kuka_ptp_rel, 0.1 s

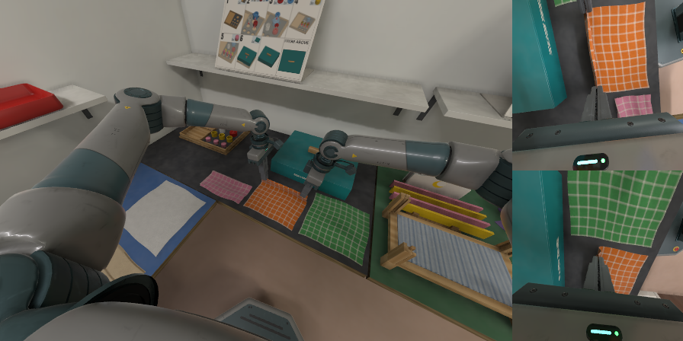R joints 88 23 -101 100 -94 70 -1, 594 -29 815, 3 14 -99, -98 21 0, 2. L joints 92 33 -107 93 -83 68 -45, 635 149 815, -3 -14 -99, -98 22 0, 2. Torso joints 646. Base. Head 18 45. Camera 134 26 1373, 67 22 -71, 31 -95 0

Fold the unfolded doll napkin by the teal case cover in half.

R: PTP_REL {A1 0.35, A2 0.09, A3 0.16, A4 1.28, A5 -0.01, A6 0.30, A7 1.18}
R: GRIP(0.0)
L: PTP_REL {A1 0.44, A2 0.71, A3 0.07, A4 1.64, A5 -0.15, A6 0.20, A7 0.96}
L: GRIP(0.0)
